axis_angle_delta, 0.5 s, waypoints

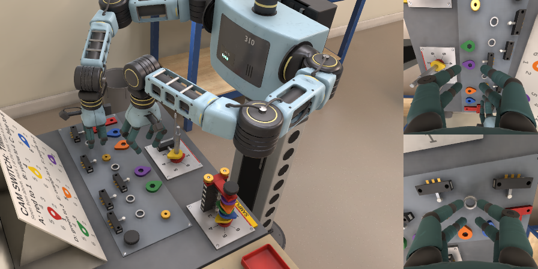R 495 -181 42, 0 0 -100, -24 -97 0, 21, tips 18 -19 131, 19 18 131, -19 16 130, -19 -15 130. L 439 8 151, -1 0 -100, 100 -9 -1, 32, tips 19 24 131, 19 -24 131, -19 -24 131, -19 24 131. Camera 853 699 887, -50 -56 -65, -79 60 9

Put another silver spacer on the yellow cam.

right position: -8.0 7.3 9.1; rotation: -0.58 0.16 -0.80 0.7; gripper: 0.7; thumb: 0.0 0.2 0.0; index: 0.0 -0.3 -0.1; middle: 0.0 0.0 0.0; ring: 0.0 -0.1 0.0
left position: 11.7 1.5 -8.3; rotation: 0.07 -1.00 0.06 0.8; gripper: 3.2; thumb: 0.0 -0.1 0.0; index: 0.0 0.0 0.0; middle: 0.0 0.0 0.0; ring: 0.0 0.0 0.0
